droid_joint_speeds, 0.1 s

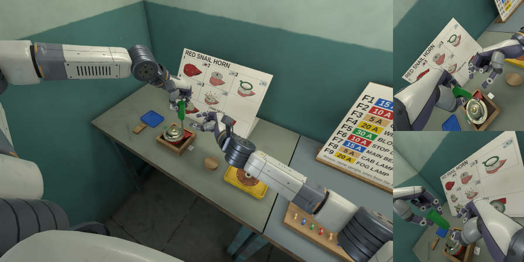R joints 52 8 -80 83 -6 -26 141, 565 230 164, 4 95 -31, 100 -4 0, 23, tips 15 21 124, 15 73 125, 6 44 74, -10 40 66, -22 40 60. L joints 110 64 -121 105 84 -40 17, 570 291 206, 0 1 -100, -90 45 1, 11, tips 16 -29 124, 16 -64 126, 7 -45 62, -10 -43 56, -22 -42 51. Torso joints 775. Base. Head 24 48. Camera 122 32 644, 61 27 -74, 41 -91 0

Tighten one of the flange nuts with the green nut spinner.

[0.00, -0.01, 0.00, -0.02, 0.00, 0.02, 0.00, 0.76, 0.000, 0.000, 0.000, 0.000, 0.000, 0.000, 0.000, 0.000, 0.000, 0.000, 0.000, 0.000, 0.000, 0.000, 0.000, -0.53, 0.01, 0.63, -0.45, 1.27, -0.32, -2.25, 1.00, 0.000, 0.000, 0.000, 0.000, 0.000, 0.000, 0.000, 0.000, 0.000, 0.000, 0.000, 0.000, 0.000, 0.000, 0.000, 0.002, 0.000, 0.000, 0.00, 0.00, 0.00]
